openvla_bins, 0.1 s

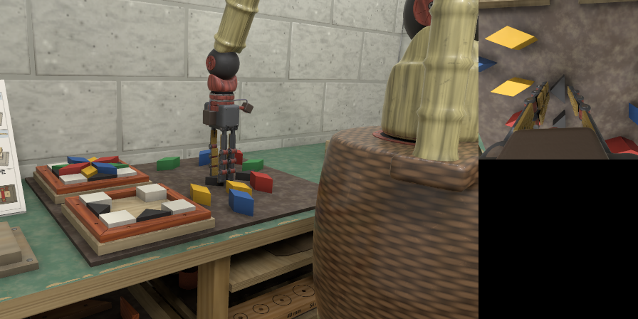R -52 33 1064, -4 97 24, -60 -22 77, 43. Base. Camera 1186, 5 -97 -23

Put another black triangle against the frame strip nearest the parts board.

128 128 128 128 128 128 40 128 128 128
